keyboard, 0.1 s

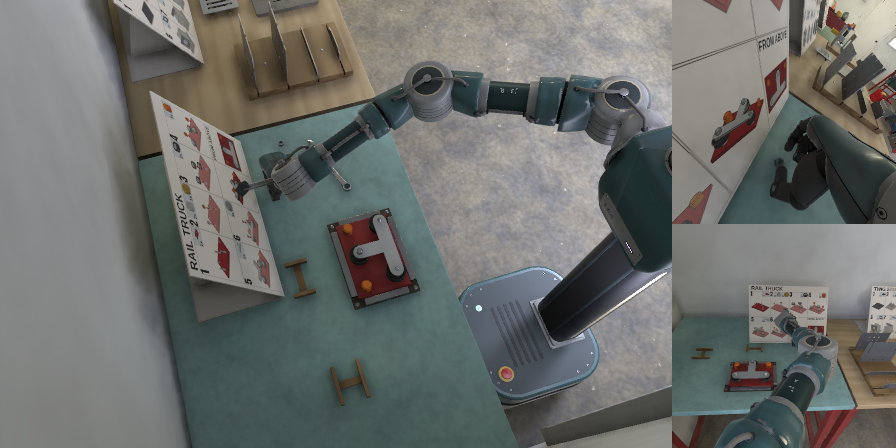R -159 1234 671, -12 99 -4, -33 0 94, 13, tips 17 28 106, 17 67 108, 7 44 74, -10 41 66, -21 39 60. Base. Camera 1245, 0 91 42, 100 0 0

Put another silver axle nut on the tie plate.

> f2
